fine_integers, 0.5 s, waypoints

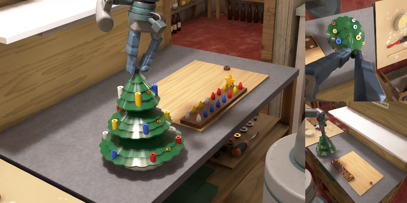R 408 317 274, 7 23 -97, 26 94 24, 15. Camera -447 891 690, 72 -53 -45, -61 -79 -6
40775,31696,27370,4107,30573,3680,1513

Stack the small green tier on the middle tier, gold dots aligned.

40812,31700,27408,4109,30573,3680,2923
